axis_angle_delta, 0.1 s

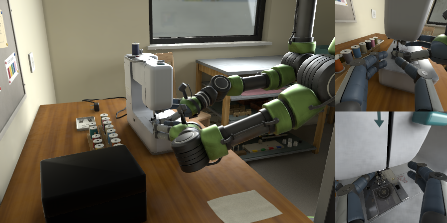R 606 -166 101, 92 -25 -30, -20 -96 18, 72, tips 0 -45 146, 12 44 147, -12 44 147. L 603 -60 106, 42 -90 -11, -91 -42 0, 16, tips 0 17 145, 12 -16 146, -12 -16 146. Base. Camera 721 726 433, -16 -93 -34, -99 17 0

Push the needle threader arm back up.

right position: -0.3 0.5 0.5; gripper: 7.2; thumb: 0.0 0.0 0.0; middle: 0.0 0.0 0.0
left position: 0.0 0.0 0.0; gripper: 1.6; thumb: 0.0 0.0 0.0; index: 0.0 0.0 0.0; middle: 0.0 0.0 0.0
